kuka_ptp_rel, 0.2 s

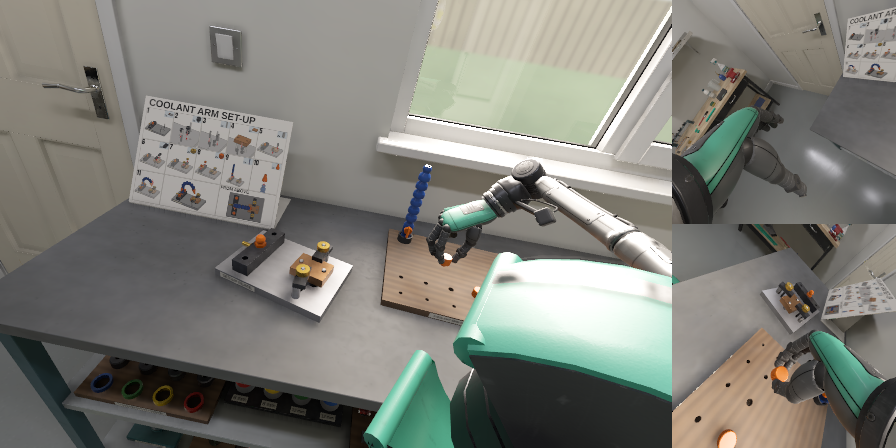R joints 110 124 -96 77 121 -85 -84, 208 -667 113, 0 -1 -100, 81 58 0, 18, tips 15 27 125, 24 59 126, 6 62 125, -10 42 57, -22 41 52. L joints 121 -4 -48 55 50 -112 45, 555 -38 489, 0 0 -100, -100 0 0, 96, tips 15 12 123, 21 -106 124, 4 -106 125, -13 -107 122, -28 -104 102. Torso joints 200. Base. Head -53 26. Camera 135 -74 488, 45 -72 -53, -79 -60 14

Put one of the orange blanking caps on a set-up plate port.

R: PTP_REL {A1 0.25, A2 -3.50, A3 -0.93, A4 2.99, A5 0.87, A6 0.14, A7 -0.26}
R: GRIP(3.4)
L: PTP_REL {A1 -0.01, A2 0.03, A3 0.02, A4 0.09, A5 0.01, A6 -0.04, A7 0.03}
